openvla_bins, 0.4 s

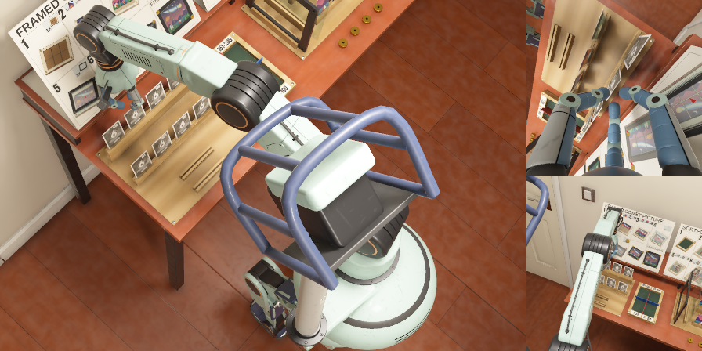R -311 -171 1664, 8 48 87, -75 -54 37, 18, tips 0 -17 147, 15 9 147, -15 8 146. Base. Camera 1675, 10 -34 -94

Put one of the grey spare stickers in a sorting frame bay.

130 137 145 129 127 130 8 128 133 128 123 125 128 132 125 128 128 128 128
